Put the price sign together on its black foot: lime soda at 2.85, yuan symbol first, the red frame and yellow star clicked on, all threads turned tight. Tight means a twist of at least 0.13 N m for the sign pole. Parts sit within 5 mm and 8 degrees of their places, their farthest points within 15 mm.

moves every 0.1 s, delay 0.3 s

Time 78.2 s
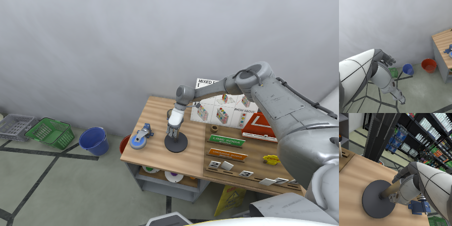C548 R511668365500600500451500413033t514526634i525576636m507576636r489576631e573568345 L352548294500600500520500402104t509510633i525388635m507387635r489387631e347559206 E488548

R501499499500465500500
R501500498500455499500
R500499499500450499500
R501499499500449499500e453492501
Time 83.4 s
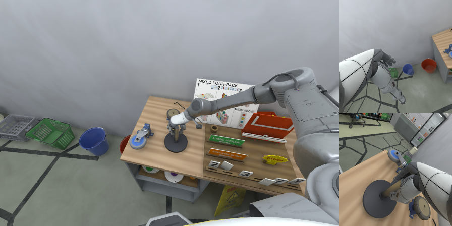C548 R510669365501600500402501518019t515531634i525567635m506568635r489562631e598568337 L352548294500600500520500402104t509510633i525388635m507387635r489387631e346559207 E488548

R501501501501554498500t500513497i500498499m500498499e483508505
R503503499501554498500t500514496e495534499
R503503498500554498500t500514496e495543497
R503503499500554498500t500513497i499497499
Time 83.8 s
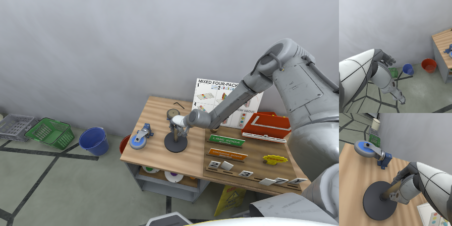C548 R510669365498600500438499579020t515529634i525565635m506566635r489562631e584551345 L352549294500600500520500402104t509510633i525388635m507387635r489387631e347559206 E488548

R502503499500547499500t500511498i499495499m500496499e474527502
R501502498500537499500t500511498
R501502498500524499500t500511498
Rt500511497
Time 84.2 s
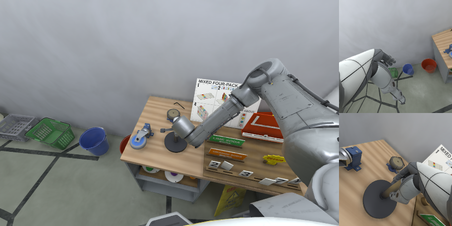C548 R511669365499600500513500599019t515532634i525567635m507568635r489562631e581565344 L352549295500600500520500402104t509510633i525388635m507387635r489387631e346558207 E488548

R502502499500502499500t499511497
Rt499510497i498494498
Rt499510497
R501501499t500505499i499497499m500498499
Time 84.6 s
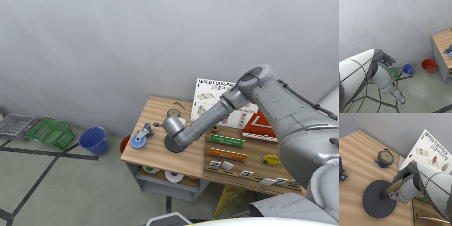C548 R511669365500600500541500591019t516532634i526567636m507568636r489562631e575570345 L352549294500600500520500402104t509510633i525388635m507387635r489387631e347558206 E488548

R502500499t500501500i501500500m500501500
Rt500499500i501501500r500501500
R501500499m500501500
R500500499500493501500i500501500m500501500r500502500
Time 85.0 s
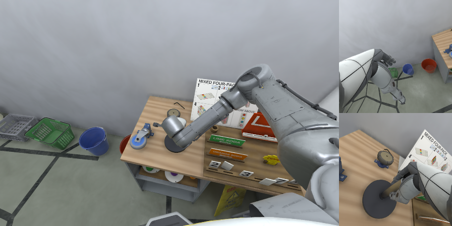C548 R511669365501600500542500591020t515531634i525568635m507568636r489562631e575570345 L352549294500600500520500402104t509510633i525388635m507387635r489387631e347558206 E488548

R499499499500483501500t500499500i500501500m500502500r500502500e507492500
R500499499500469500500t499496500i499505500m500505500r500506500
R501499500500456500500t499494500i499507500m500506500r500509500e524479498
R501499499500448501500t499496500i499505500r500511500
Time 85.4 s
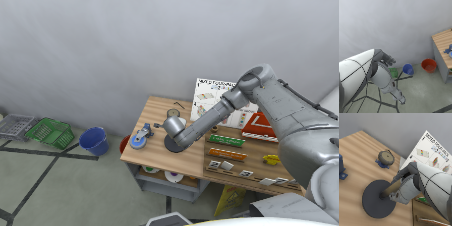C548 R511669365500600500535500594023t515530634i526570636m507569636r489564631e575570345 L352548294500600500520500402104t509510633i525388635m507387635r489387631e347558206 E488548

R501498499500445501500t500499500e529479494
R501498499500445501500
R501498499499445501500
R501499498499445500500
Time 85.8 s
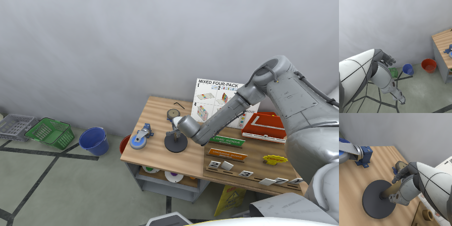C548 R511669365501600501470500595034t514525634i525576636m507575636r489574631e584562343 L352549294500600500520500402104t509510633i525388635m507387635r489387631e347559206 E488548

R502499499499446500500
R502499500499445500500
R503499500499445501500
R502499500499445501500
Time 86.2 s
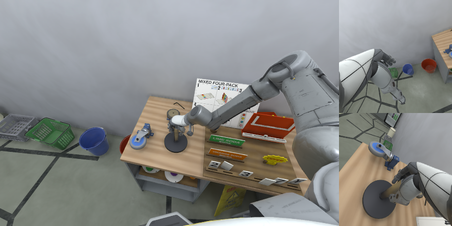C548 R510669365501600501410501544034t514526634i525576636m507576636r489576631e593558341 L352549294500600500520500402104t509510633i525388635m507387635r489387631e346559206 E488548

R501499499499446500500
R500498500500446500500
R499498500500445500500
R500499499499445499500
